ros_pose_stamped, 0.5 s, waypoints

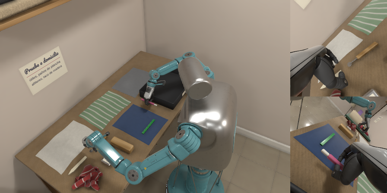R 455 -208 868, 0 0 -100, 20 98 0, 2, tips 18 34 106, 19 57 108, 6 44 65. L 643 292 883, 0 0 -100, -98 21 0, 19, tips 17 -23 107, 17 -70 108, 6 -44 74. Base. Camera -10 852 2006, 31 -67 -68, -92 -38 -6
right_pose: {position: {x: 0.4551, y: -0.2076, z: 0.8680}, orientation: {x: -0.098, y: -0.995, z: -0.001, w: 0.000}}
right_gripper: {position: 0.0023}
right_thumb: {thumb_x: 0.0183, thumb_y: 0.0336, thumb_z: 0.1062}
right_index: {index_x: 0.0187, index_y: 0.0575, index_z: 0.1083}
right_middle: {middle_x: 0.0065, middle_y: 0.0444, middle_z: 0.0646}
left_pose: {position: {x: 0.6432, y: 0.2920, z: 0.8830}, orientation: {x: 0.627, y: -0.779, z: 0.000, w: 0.003}}
left_gripper: {position: 0.0195}
left_thumb: {thumb_x: 0.0170, thumb_y: -0.0227, thumb_z: 0.1070}
left_index: {index_x: 0.0172, index_y: -0.0705, index_z: 0.1080}
left_middle: {middle_x: 0.0063, middle_y: -0.0438, middle_z: 0.0740}
base: {forward: 0.0000, left: 0.0000, turn_left: 0.000}

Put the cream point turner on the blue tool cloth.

right_gripper: {position: 0.0000}
right_thumb: {thumb_x: 0.0185, thumb_y: 0.0362, thumb_z: 0.1050}
right_index: {index_x: 0.0195, index_y: 0.0526, index_z: 0.1060}
right_middle: {middle_x: 0.0065, middle_y: 0.0445, middle_z: 0.0646}
left_pose: {position: {x: 0.6883, y: 0.3629, z: 0.8715}, orientation: {x: 0.627, y: -0.779, z: -0.001, w: -0.001}}
left_thumb: {thumb_x: 0.0170, thumb_y: -0.0233, thumb_z: 0.1070}
left_index: {index_x: 0.0172, index_y: -0.0705, index_z: 0.1079}
left_middle: {middle_x: 0.0063, middle_y: -0.0438, middle_z: 0.0741}
